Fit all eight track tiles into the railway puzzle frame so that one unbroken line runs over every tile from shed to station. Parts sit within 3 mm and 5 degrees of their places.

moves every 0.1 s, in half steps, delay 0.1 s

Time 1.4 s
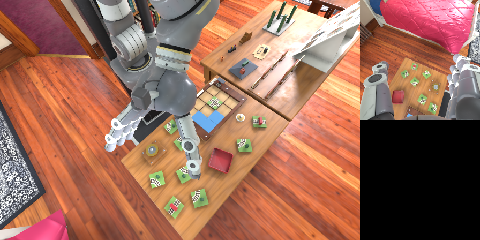C563 R478583272472572436408499540152t500408676i530590678m500590678r470590678e439515394

hold
R500494500
R500480500e500482500
R500464500e500464500
R500454500e500456500
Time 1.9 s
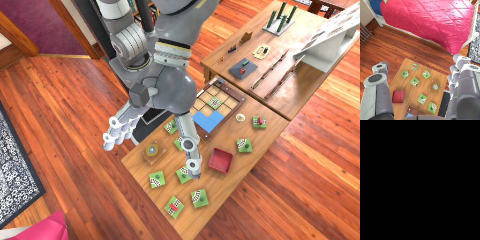C563 R478580272472572436408499540152t500408676i530590678m500590678r470590678e439514394

R500452500e498458501
R500454500e500460500
R500464500e502460499
R500480500e502466499
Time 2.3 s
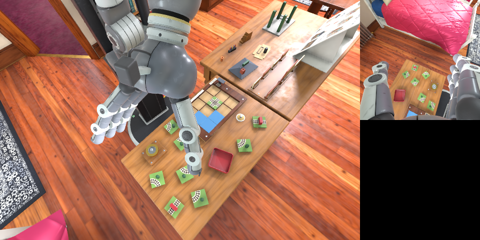C563 R478570272472572436408499540152t500408676i530590678m500590678r470590678e439504394

hold
hold
hold
hold
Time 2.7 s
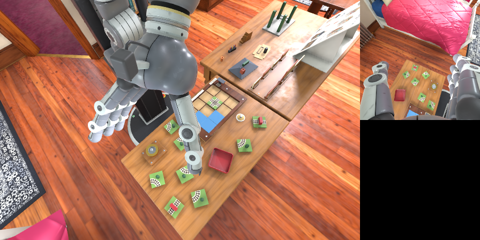C563 R478568272472572436408499540152t500408676i530590678m500590678r470590678e439500394

hold
B495500496
B482500485
B467501472
R491496504 B456502462
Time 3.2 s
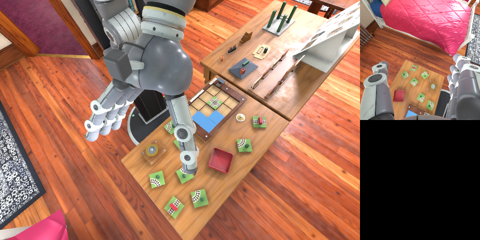C563 R471569275469572438410499543152t500408676i530590678m500590678r470590678e434500399

B451502459
B453502462
B462501469
B475500481
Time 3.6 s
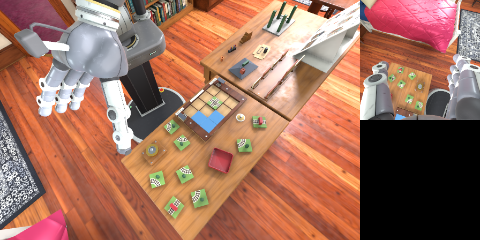C563 R441568288462572441416500554152t500408676i530590678m500590678r470590678e420500415

B490500492
R505502497
hold
hold
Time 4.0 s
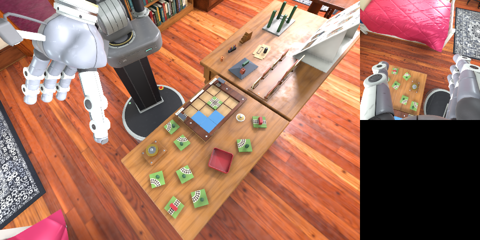C563 R437568290461572442417499555152t500408676i530590678m500590678r470590678e419500417

hold
hold
hold
Ri500504499r500504499
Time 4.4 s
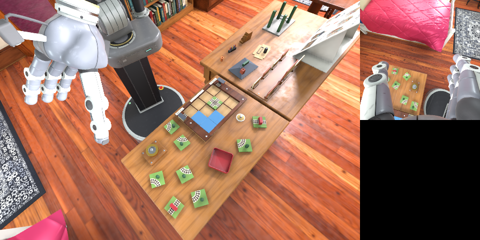C563 R436568290461572442417499555152t500408676i530590678m500590678r470590678e419500417

Ri500514494r500514494
Ri500522488r500522488
Ri500522487r500522487
Ri500516489r500516489
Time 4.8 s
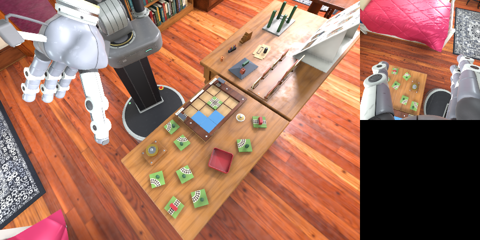C563 R436568290461572442417499555152t500407676i530606671m500590678r470606671e419500417

Ri500514489r500514489
Ri500510492r500510492
hold
Rt500502500m500499500
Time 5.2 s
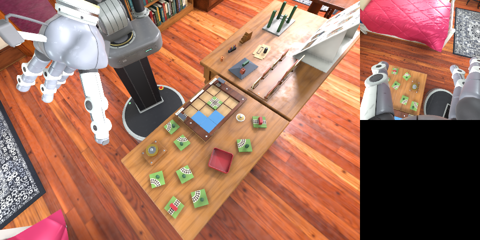C563 R436568290461572442417499555152t500407676i530622660m500590678r470622660e419500417

R502504499t500510500m500490500
R504508498503498501500t500512500m500488500
R506514495505494502500t500511500m500489500
R508522494507492501500t500509499m500490499
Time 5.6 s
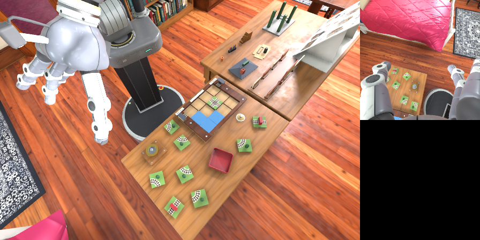C563 R437569290461572443416498554139t500417676i530625657m500580679r470625657e420500416

R512530492507492501500t500507499m500489499
R515534491510490502500t500506499m500489499
R517538490512488501500t500506500m500488500
R516540488512488501500t500507500m500487500
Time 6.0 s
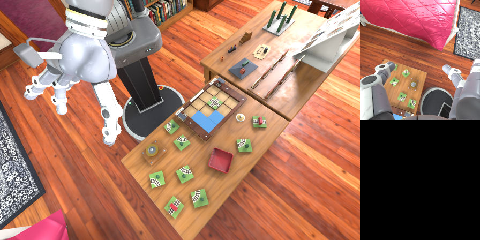C563 R440577288464576445413493548118t500425676i530625657m500567678r470625657e423501411

R515540489510488502500t500508500m500487500
R517540490509486500500t500509500m500487500
R516540492511486499500t500509500m500488500
R516542492511488499500t500509500m500488500
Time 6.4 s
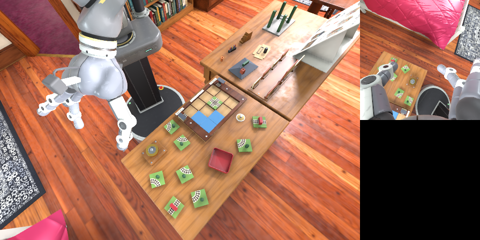C563 R444586286469580448408489538095t500433676i530625657m500552678r470625657e426502406

R515542491509488500500t500509500m500488500
R515544491509488500500t500510500m500488500
R514542491509486500500t500510500m500488500
R514542491511486499500t500510500m500489500
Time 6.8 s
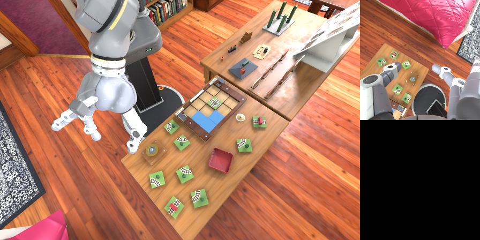C563 R447596284473583452405486529071t500443676i530625657m500538678r470625657e429503401

R514542491510488498500t500511500m500495500
R514544491508488498500t500512500m500496500
R513544494508488498500t500512500
R514544493508488498500t500512500m500498500
